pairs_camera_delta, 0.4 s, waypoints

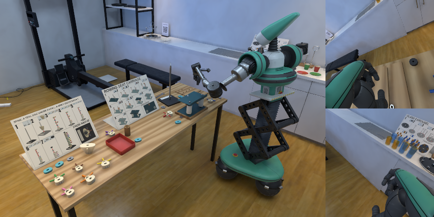R 877 -442 2359, -33 75 57, 36 -46 81, 34, tips 16 13 110, 15 80 110, 6 44 74, -10 40 66, -21 39 60. L 316 -214 2040, -1 87 49, -33 46 -82, 12, tips 17 -28 106, 18 -67 107, 7 -43 74, -10 -40 66, -21 -39 59. Base. Camera 940, 1 -87 -49

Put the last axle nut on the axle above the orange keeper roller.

R: position x=+0 y=+0 z=+0 grip=+1 thumb thumb_x=+0 thumb_y=+0 thumb_z=+0 index index_x=+0 index_y=+0 index_z=+0 middle middle_x=+0 middle_y=+0 middle_z=+0 ring ring_x=+0 ring_y=+0 ring_z=-1 little little_x=+0 little_y=+0 little_z=-1 | L: position x=-47 y=+100 z=+27 rotation rx=+0.2 ry=+23.4 rz=+12.7 grip=-3 thumb thumb_x=+0 thumb_y=-1 thumb_z=+1 index index_x=+0 index_y=+1 index_z=+1 middle middle_x=-1 middle_y=+0 middle_z=+1 ring ring_x=+0 ring_y=+0 ring_z=+0 little little_x=+0 little_y=+0 little_z=-1 | base forward=+0 left=+0 turn_left=+0.0
